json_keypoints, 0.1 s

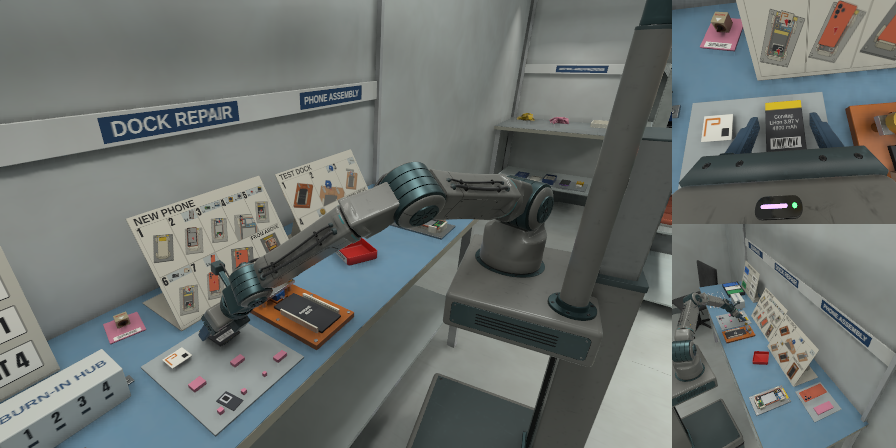R 632 470 36, 63 -10 -77, -16 -99 0, 72. Camera 47 947 614, 44 -80 -42, -88 -48 -1
{"arm": {"points": [555.7, 482.1, 127.9, 639.1, 515.3, 35.8, 624.5, 424.1, 36.0]}}

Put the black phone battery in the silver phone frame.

{"arm": {"points": [555.6, 482.2, 124.0, 639.0, 515.6, 32.1, 624.6, 424.4, 32.2]}}
